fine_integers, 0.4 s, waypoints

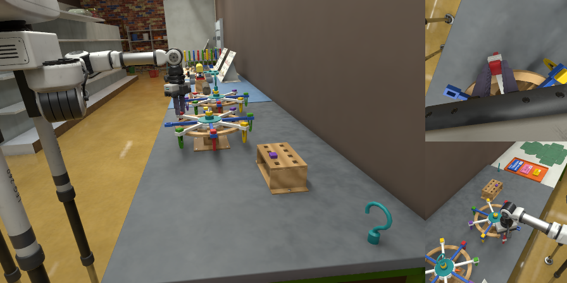R 579 326 118, 0 0 -100, 78 63 0, 19. Base. Camera 497 -791 402, 18 92 -36, 98 -21 -6
57922,32565,11751,-13585,-28296,-22,1887,0,0,0

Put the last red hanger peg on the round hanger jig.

57912,32568,11851,-13579,-28285,-12,3087,-2,3,-1
